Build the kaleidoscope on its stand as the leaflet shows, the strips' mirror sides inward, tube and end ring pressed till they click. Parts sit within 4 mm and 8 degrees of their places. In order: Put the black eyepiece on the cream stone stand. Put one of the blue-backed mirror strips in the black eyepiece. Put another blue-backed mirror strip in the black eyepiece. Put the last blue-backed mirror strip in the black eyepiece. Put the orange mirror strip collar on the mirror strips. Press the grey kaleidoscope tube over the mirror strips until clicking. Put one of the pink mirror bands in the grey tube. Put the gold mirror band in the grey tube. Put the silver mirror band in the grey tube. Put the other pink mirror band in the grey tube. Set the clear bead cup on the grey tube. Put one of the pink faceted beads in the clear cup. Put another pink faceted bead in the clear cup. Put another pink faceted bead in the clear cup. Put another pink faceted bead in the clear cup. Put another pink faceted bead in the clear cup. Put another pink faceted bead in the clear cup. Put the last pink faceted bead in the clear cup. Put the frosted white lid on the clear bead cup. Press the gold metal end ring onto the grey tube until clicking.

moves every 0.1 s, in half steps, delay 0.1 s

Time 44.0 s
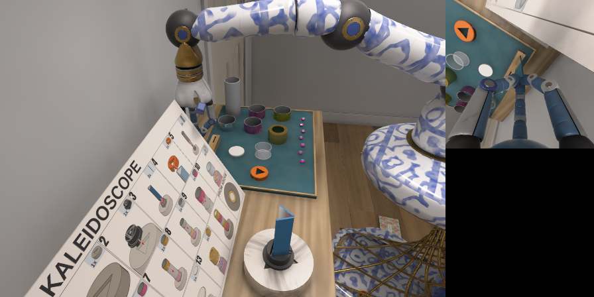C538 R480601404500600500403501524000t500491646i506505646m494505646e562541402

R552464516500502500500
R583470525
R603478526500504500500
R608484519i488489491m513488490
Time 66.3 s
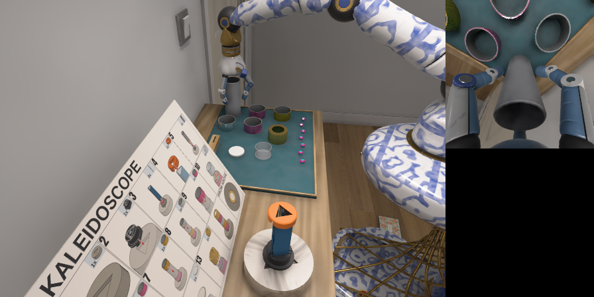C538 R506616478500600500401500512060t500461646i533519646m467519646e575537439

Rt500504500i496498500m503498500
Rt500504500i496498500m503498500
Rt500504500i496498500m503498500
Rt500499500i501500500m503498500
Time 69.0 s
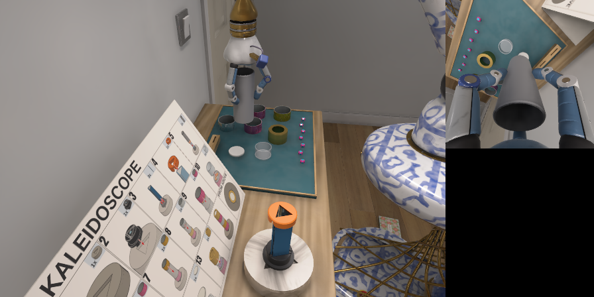C538 R511584414500600501401500512047t500468646i527516646m473515646e591507409

R511476389
R510476391
R509476389
R509476389
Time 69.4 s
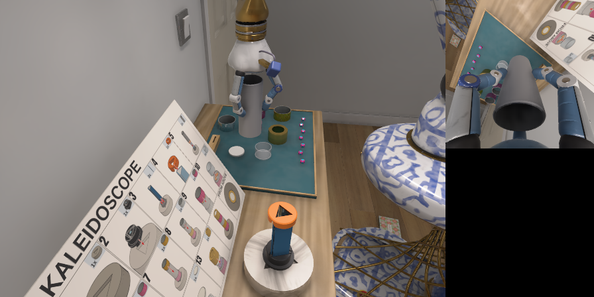C538 R513579391500600500401500512047t500468646i527516646m473515646e593505401

R509476389
R511476389i480486491
R509478389
R510478391
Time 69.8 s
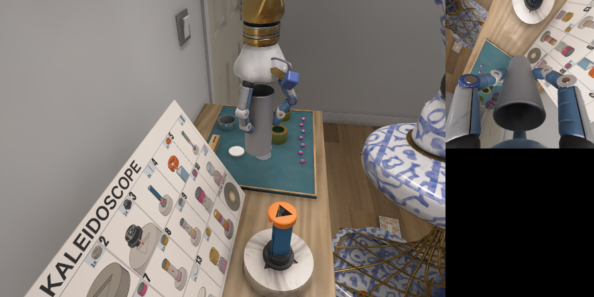C538 R515574367500600501401500512047t500468646i527516646m473516646e593505393

R510480391
R510484391
R508492397
R506504422
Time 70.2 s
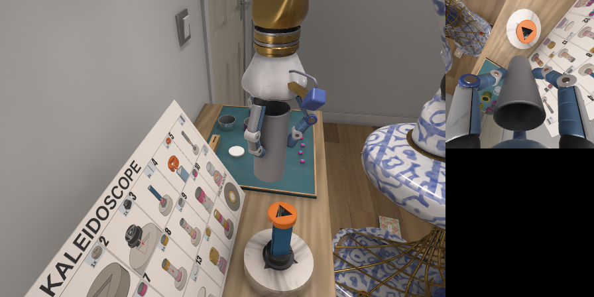C538 R517570345500600501401500513047t500468646i527516646m473516646e590509384

R505514449
R503510473
hold
R500500500
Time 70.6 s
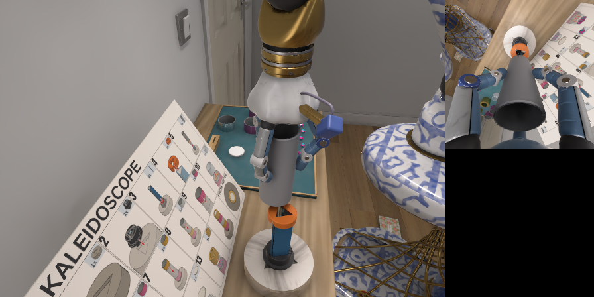C538 R518572335500600500401500512047t500468646i527516646m473516646e587512378

hold
hold
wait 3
R508502484
R516508467
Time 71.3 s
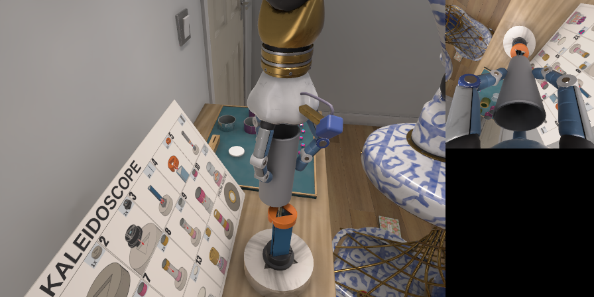C538 R518572335500600500401500512047t500468646i527516646m473516646e587512378

R514514467
R508518482
R503520492
R501522498
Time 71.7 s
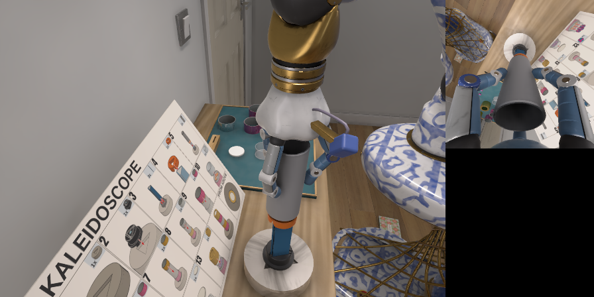C538 R520575329500600500401500512047t500468646i527516646m473516646e587513375

R500526500m519487491
R499530502
R499540502
R500550500
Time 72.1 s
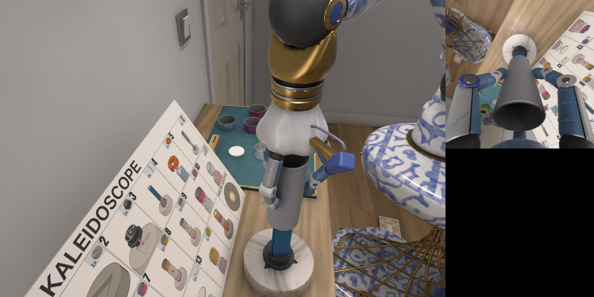C538 R520581329500600500401500512047t500468646i527516646m473515646e587513375

R502556501
R502556501
R501556503
R499554502
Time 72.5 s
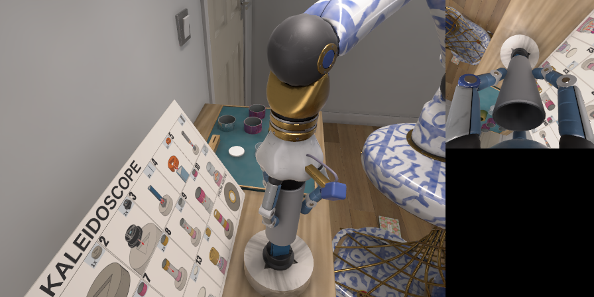C538 R521592329500600500401500512047t500468646i527516646m473515646e586514375

R500546500
R500536500
R502528501
R500524500
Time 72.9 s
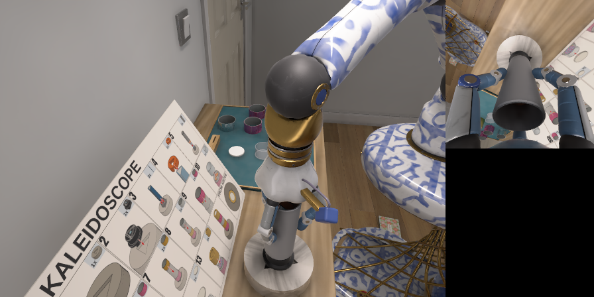C538 R520602329500600500401500512047t500468646i527516646m473515646e584516375

R500522500
R500520500
hold
hold
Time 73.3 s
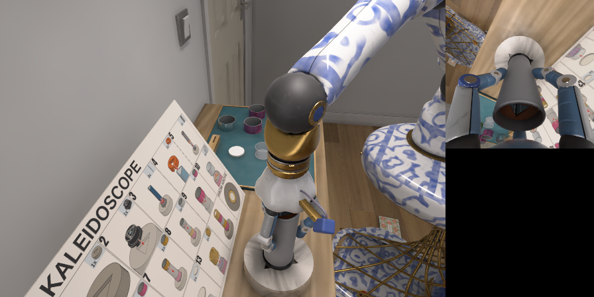C538 R520607329500600500401500512047t500468646i527516646m473515646e583517374

hold
R502510501
R500514500
R500518500
R500522500
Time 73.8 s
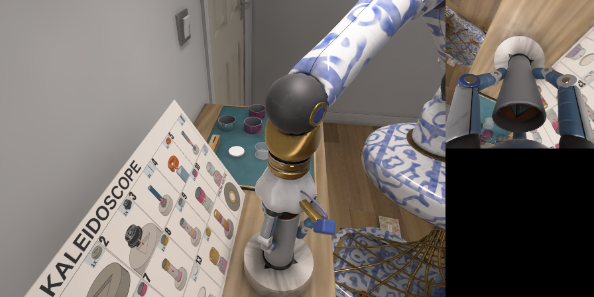C538 R521607329500600500401500512047t500468646i527516646m473515645e583517374

R500524500i479488491m519490492
R499526502
hold
R499522502
R500514500
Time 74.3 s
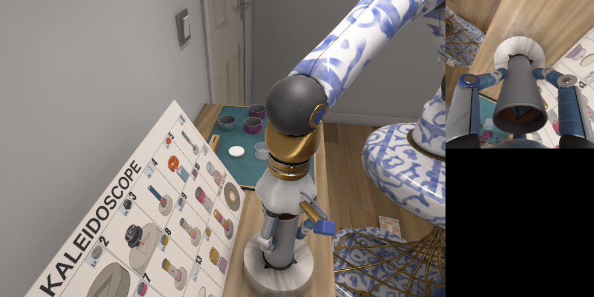C538 R521608329500600499401500512047t500468646i527516645m474515645e583518374

R500506500
R500498500
R499492502
R499490502
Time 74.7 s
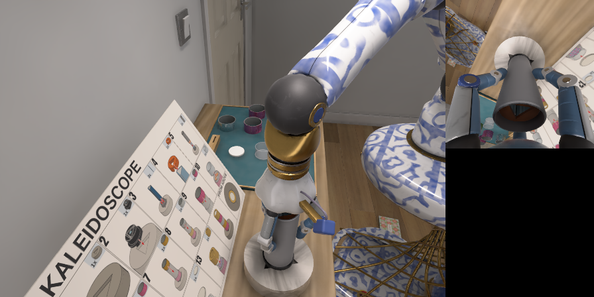C538 R521607329500600500401500512047t500468646i527516646m473515645e583517374

R500488500
hold
hold
hold
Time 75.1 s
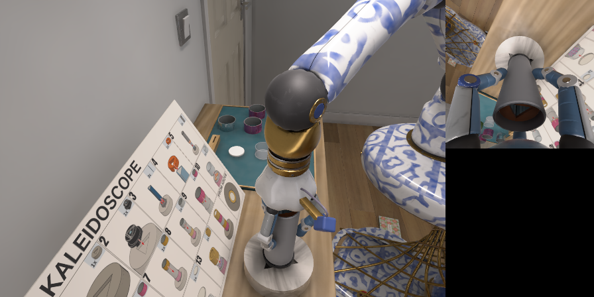C538 R521606329500600500401500512047t500468646i527516646m473515645e583517374

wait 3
R500502500
R500508500
R499510502
R499506502
hold
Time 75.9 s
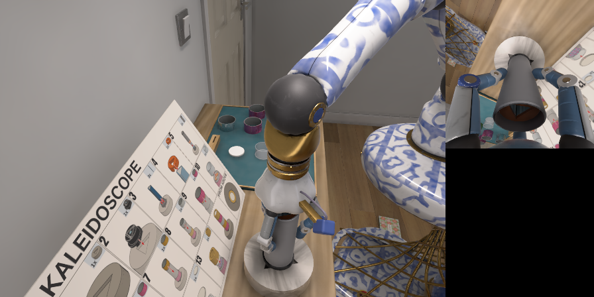C538 R521607329500600500401500512047t500468646i527516646m473515645e583517374

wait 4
Rt500509498i489493497m510494497
R500500500t500501500i499500500m501500500
Rt500499500i501500500m499500500
Rt500499500i501501500m499501500
Rt500498500i501501500m498501500
Rt500498500i502501500m498501500
Rt500491500i508504500m492505500
Rt500491500i508505500m491505501
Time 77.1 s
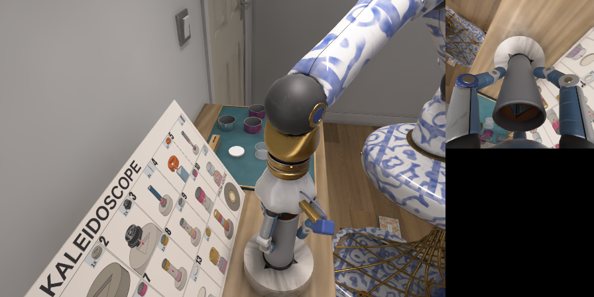C538 R520607329500600500401500512055t500464646i531518646m470517646e583517374

Ri507504500
hold
R502496501m498501500
R502476501
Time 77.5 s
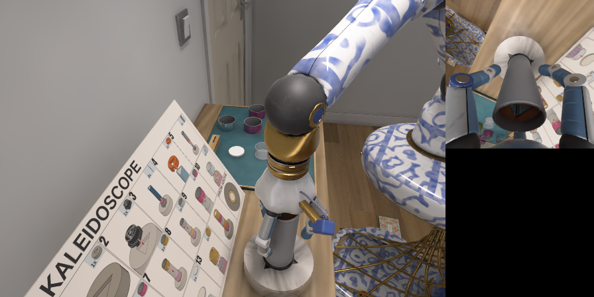C538 R520607329500600500401500512072t500456646i538522646m462522647e583517374

R500452500
R500424500
R501406504
R502408526
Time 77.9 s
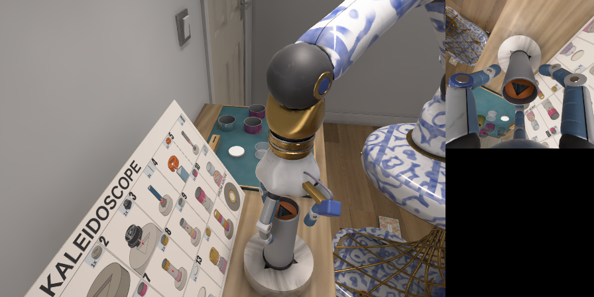C538 R521595329500600500401500512073t500455646i539523646m461522647e585515375

R501426553
R499462582
R500498602
R500520610
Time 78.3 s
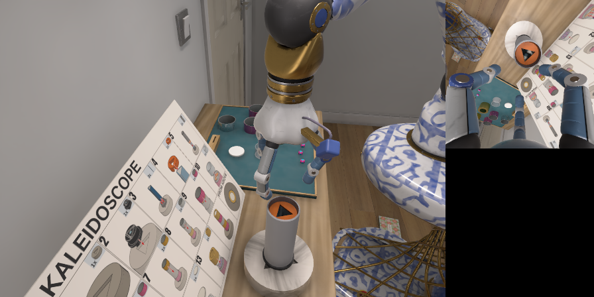C538 R521583342499600500401499512073t500455646i539523646m461522647e590509381

R500528610
R500532608
R501534606
R501534606
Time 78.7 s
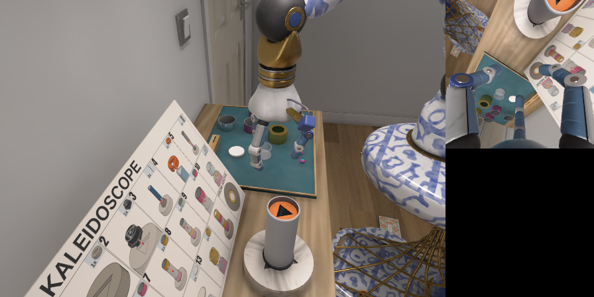C538 R521589365500600500401500512073t500455646i539523646m461522647e594505391

R498534608
R500534608
R501536606
R501536606
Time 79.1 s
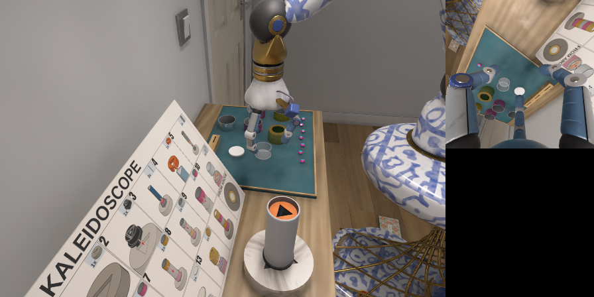C538 R521597387500600500401500512073t500455646i539523646m461522647e596503398

R500534608
R500534608
R501534606
R501536606
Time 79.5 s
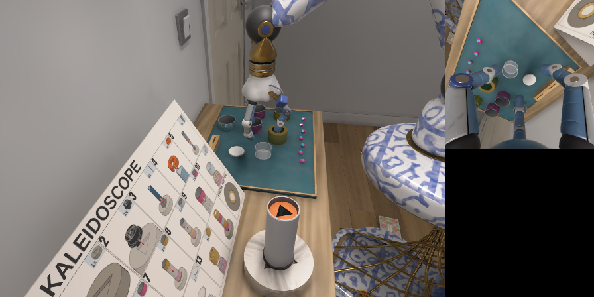C538 R521604410500600499401500512073t500455646i539523646m461522647e594505406

R501534606
R500534608
R500534608
R500534604
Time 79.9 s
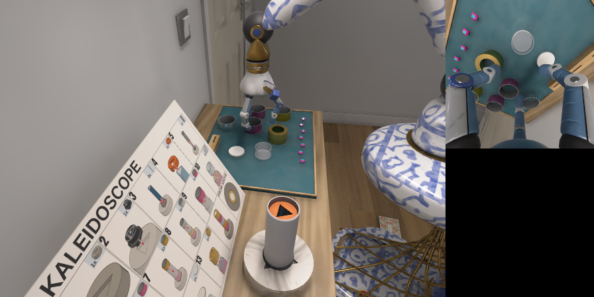C538 R521612432500600499401501512073t500455646i539523646m461522647e591508415

R501532596
R501526577
R501518558
R500508530
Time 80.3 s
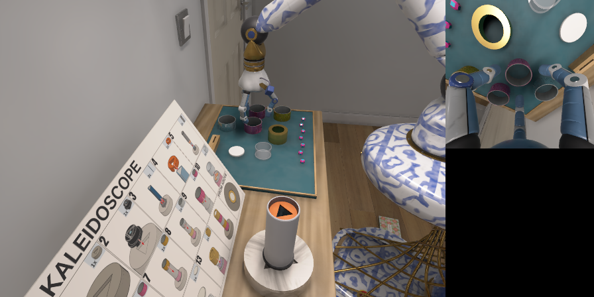C538 R521618450500600499401501512073t500455646i539523646m461522647e587514425

R500502511
hold
hold
hold
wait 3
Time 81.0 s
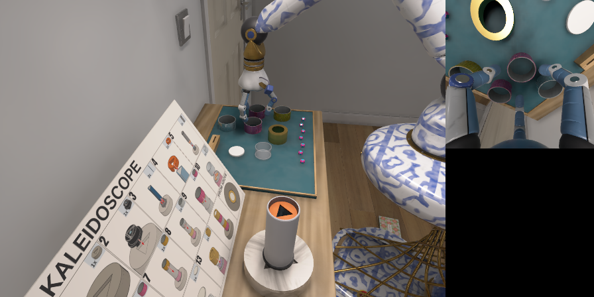C538 R521619453500600500401500512073t500455646i539523646m461522647e587515426

R498512493
R498522487
R500528489
R499526496
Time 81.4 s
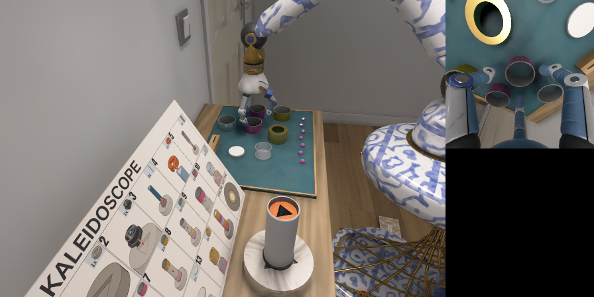C538 R521622451500600500401500512073t500455646i539523646m461522647e586516426

R500524500
R500520500
R500512500
hold
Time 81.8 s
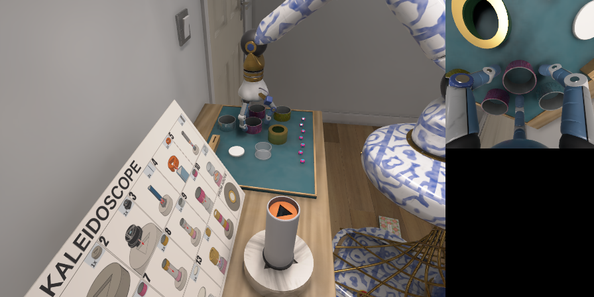C538 R521626451500600500401500512073t500455646i539523646m461522647e584518427

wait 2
Rt500505500i496497500m504498500
hold
Rt500505500m504498500
Rt500505500i496498500m504498500
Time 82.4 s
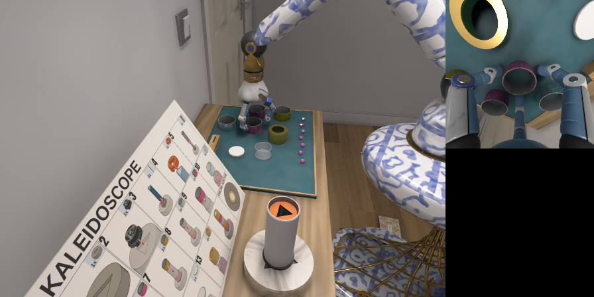C538 R521627451500600500401500512067t500459646i536521646m464521647e584518427

Rt500505500i496498500m504498500
Rt500505500i496498500m504497500
Rt500505500i496498500m504497500
Rt500500501i500500501m501500500
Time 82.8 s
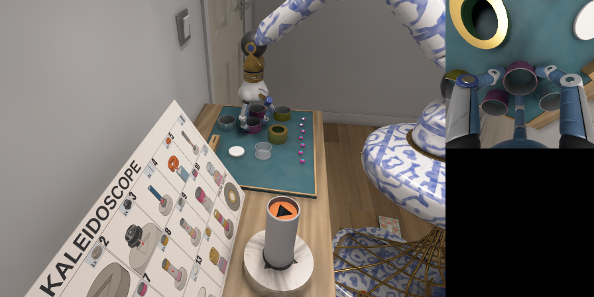C538 R521627451500600500401500512057t500465647i532519646m468518647e584518427

Rt500504499i494497499m506497499
Rt500509497i488493496m512493496
Rt500513495i484491494m516491494
hold
Rt500511497
hold
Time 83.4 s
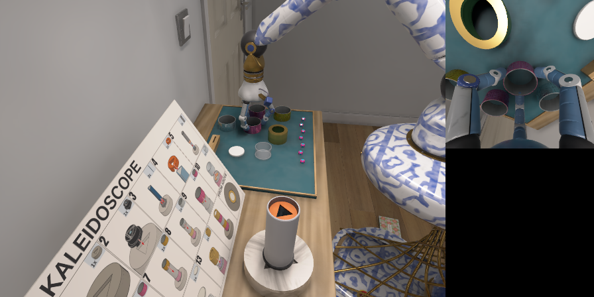C538 R521627451500600500401500512053t500467646i531518646m469518646e584518427

hold
R501484498m515492495
R502466494
R501450479
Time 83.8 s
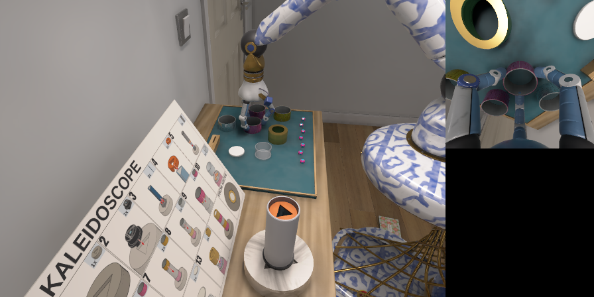C538 R521626451500600500401500512053t500466646i531518646m469517646e584517427

R499440460
R500436434
R498436415
R498442402
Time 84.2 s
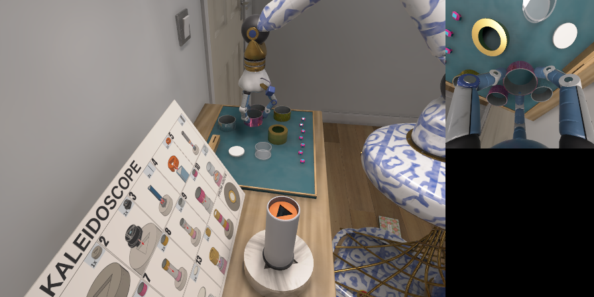C538 R521614443500600500401500512053t500466646i531518646m469518646e589511421

R500448398
R498454396
R498456396
R498458396
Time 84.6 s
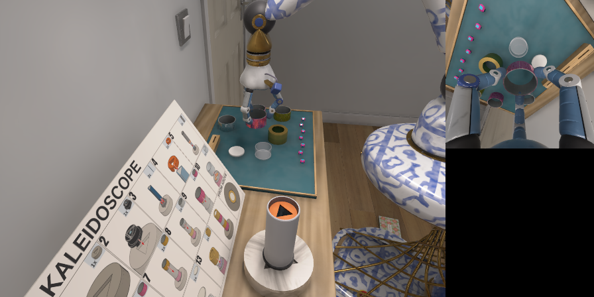C538 R521603422500600500401500512053t500466646i531518646m469518646e594505411

R498458396
R498458396
R498458396
R498456396
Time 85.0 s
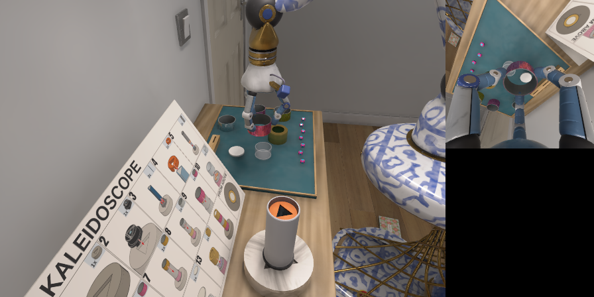C538 R520594400500600500401500512053t500466646i531518646m469518646e597503403

R499456394
R500458396
R500458396
R498458396
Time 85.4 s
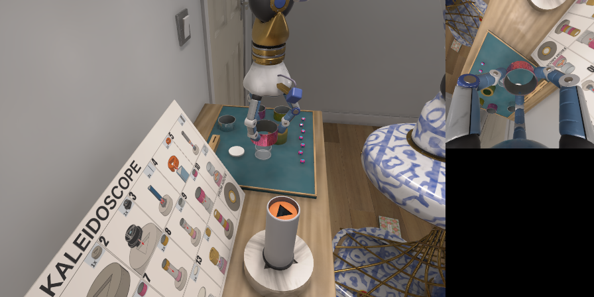C538 R520585378500600501401500512053t500466646i531518646m469517646e597503396

R499460394
R499464394
R499470394
R498486396
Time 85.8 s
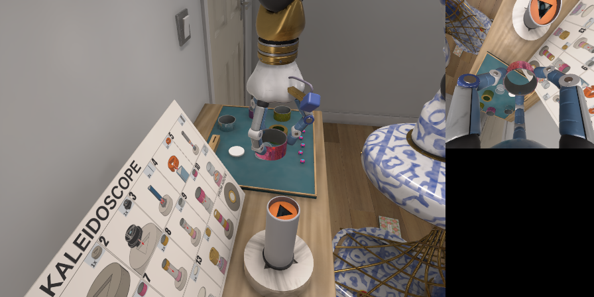C538 R520576356500600501401500512053t500466646i531518646m469517646e594505388

R498504402
R498524432
R499536466
R501528490
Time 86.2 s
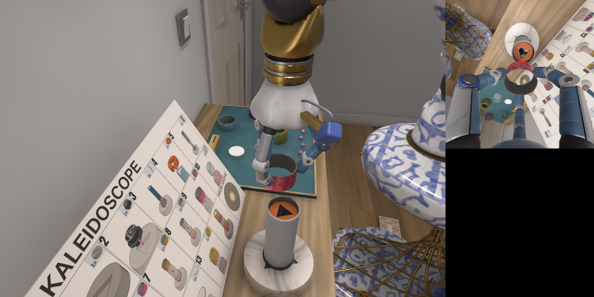C538 R519577336500600501401500512053t500466646i531518646m469517646e588511379

hold
hold
hold
hold
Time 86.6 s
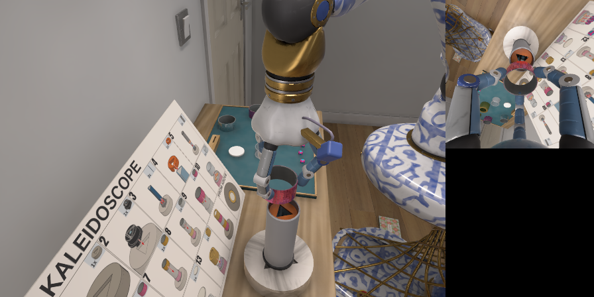C538 R519580335500600500401500512053t500466646i531518646m469517646e588512379

hold
hold
R503500484
R508502471
R509510469
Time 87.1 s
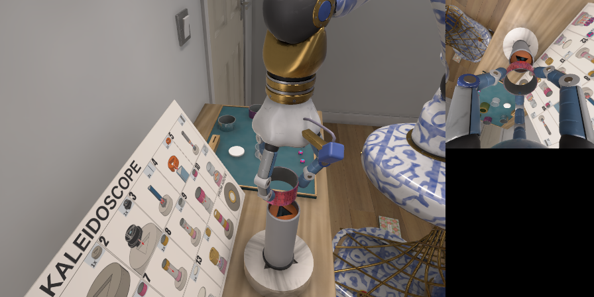C538 R520580333500600500401500512053t500466646i531518646m469517646e588512378

R505516479
R501520490
R501518496
R502518501
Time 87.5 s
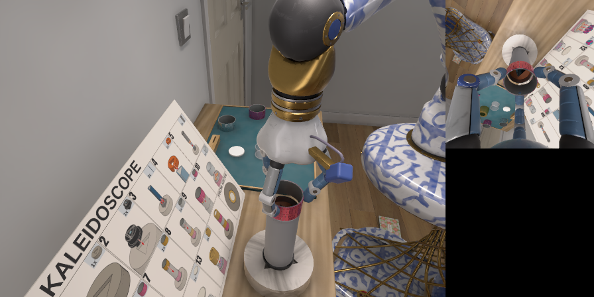C538 R521584329500600500401500512053t500466646i531518646m469517646e587513376

R500516500
R500510500
hold
hold
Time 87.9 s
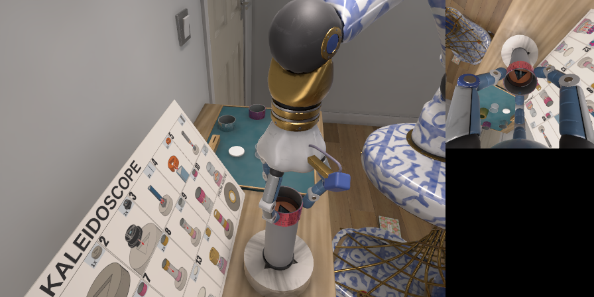C538 R521587329500600500401500512053t500466646i531518646m469517646e587513376

hold
R500520500
R500540500
R499558502
R499566502
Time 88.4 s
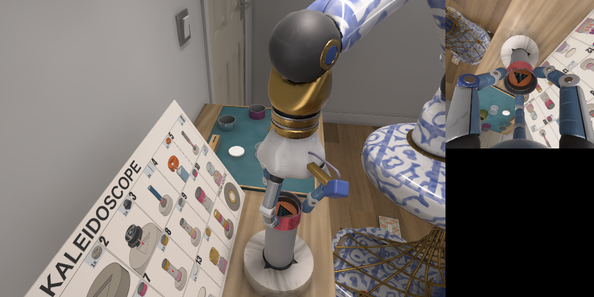C538 R521591329500600500401500512053t500466646i531518646m469517646e586514375

R500572500
R500570500
R500562500
R500548500
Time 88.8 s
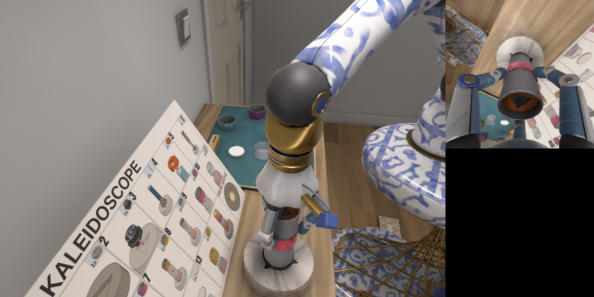C538 R521605329500600500401500512053t500466646i531518646m469517646e583517374

R500532500
R499520502
R499510502
hold
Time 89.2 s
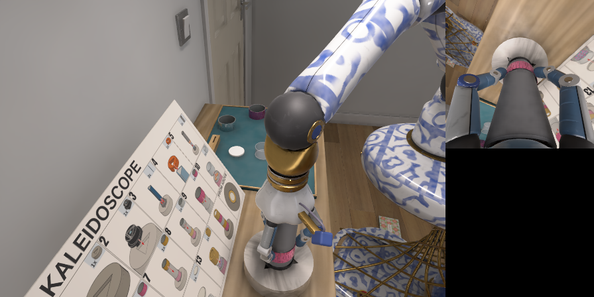C538 R521613329500600500401500512053t500466646i531518646m469517646e581519374

hold
hold
R500498500t500506498i493496498m508497498
R500496500t500501500i499500500m501500500
Rt500499500i501500500m499500500
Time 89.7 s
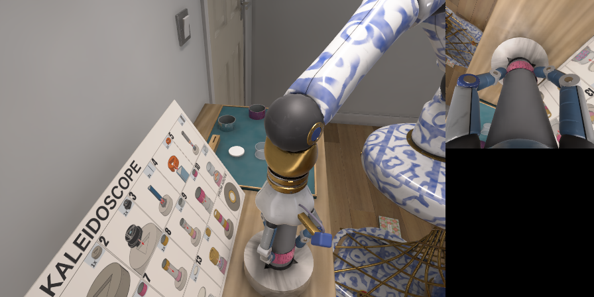C538 R521614329500600500401500512054t500466646i531518646m469518646e581519374

Rt500498500i501501500m498500500
Rt500498500i501501500m498501500
Rt500498500i502501500m498501500
Rt500492500i506504500m494504500
